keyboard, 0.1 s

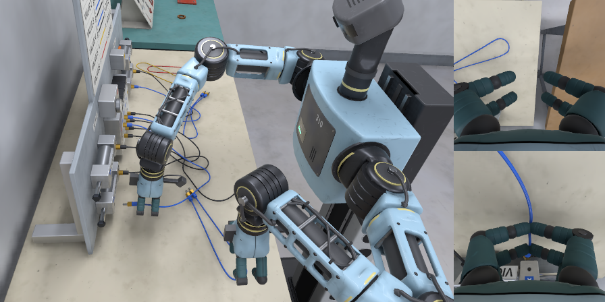R -137 805 672, -12 99 -2, 12 0 -99, 0, tips 19 -5 109, 19 7 109, -19 5 108, -19 -7 108. L 102 652 415, 0 100 0, 12 0 -99, 35, tips 19 26 110, 19 -26 110, -19 -26 111, -19 26 110. Base. Camera 842, 7 65 76, 99 -11 0

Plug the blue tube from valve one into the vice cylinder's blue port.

R> a1 r1 s1 q1 j2 L> x1
